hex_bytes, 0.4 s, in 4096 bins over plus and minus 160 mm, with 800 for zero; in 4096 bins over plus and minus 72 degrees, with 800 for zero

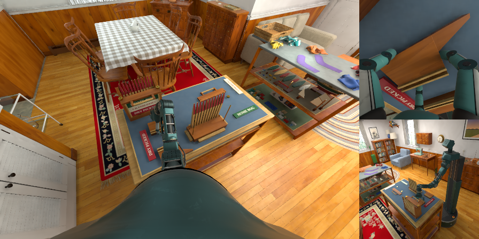R -126 698 465, 0 100 0, 80 0 -59, 104, tips 0 -63 153, 49 28 153, -52 30 152. Base. Camera 1583, 0 81 59, 100 0 0

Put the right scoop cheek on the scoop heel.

81180178B80080080066780080D80281D80A8057F57E3805800800800
